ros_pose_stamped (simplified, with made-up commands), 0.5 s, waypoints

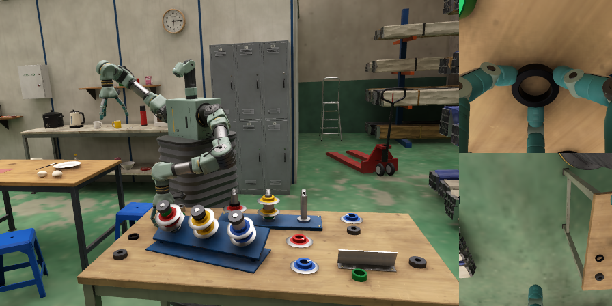R 373 -257 463, 0 0 -100, 0 100 0, 142, tips 0 -82 147, 71 41 147, -71 41 147. L 433 285 13, 0 0 -100, -14 99 0, 38, tips 0 27 145, 23 -14 145, -24 -14 145. Base. Camera 1230 1572 647, -67 -71 -21, -72 69 -5
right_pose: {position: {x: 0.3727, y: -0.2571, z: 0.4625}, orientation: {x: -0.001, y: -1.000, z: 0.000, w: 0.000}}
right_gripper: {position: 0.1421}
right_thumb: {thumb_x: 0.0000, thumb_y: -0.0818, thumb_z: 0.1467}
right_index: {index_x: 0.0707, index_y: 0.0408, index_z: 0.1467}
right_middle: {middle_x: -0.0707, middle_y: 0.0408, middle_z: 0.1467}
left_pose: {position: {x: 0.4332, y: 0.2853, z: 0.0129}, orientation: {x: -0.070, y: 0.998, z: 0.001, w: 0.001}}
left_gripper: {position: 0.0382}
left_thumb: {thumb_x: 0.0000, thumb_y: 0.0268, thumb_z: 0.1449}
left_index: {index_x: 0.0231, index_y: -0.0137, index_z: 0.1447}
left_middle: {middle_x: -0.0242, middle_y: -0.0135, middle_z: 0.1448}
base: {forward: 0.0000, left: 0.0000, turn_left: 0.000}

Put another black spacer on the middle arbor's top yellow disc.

right_pose: {position: {x: 0.3726, y: -0.2572, z: 0.4626}, orientation: {x: -0.001, y: -1.000, z: 0.000, w: -0.001}}
left_pose: {position: {x: 0.4324, y: 0.2867, z: 0.0846}, orientation: {x: -0.068, y: 0.998, z: 0.001, w: -0.002}}
left_gripper: {position: 0.0235}
left_thumb: {thumb_x: 0.0000, thumb_y: 0.0027, thumb_z: 0.1334}
left_index: {index_x: -0.0064, index_y: 0.0037, index_z: 0.1264}
left_middle: {middle_x: 0.0064, middle_y: 0.0037, middle_z: 0.1266}
base: {forward: -0.0003, left: -0.0002, turn_left: 0.000}
